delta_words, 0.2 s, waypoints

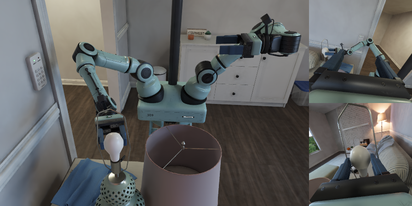R -123 464 560, 27 0 -96, -96 0 -27, 59. L 239 224 808, -99 7 11, 11 -6 99, 94. Camera 1511, 1 50 87, 100 -1 0

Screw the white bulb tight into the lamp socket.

R right 6 up 1 away 3 cw 17 close 2 L right 1
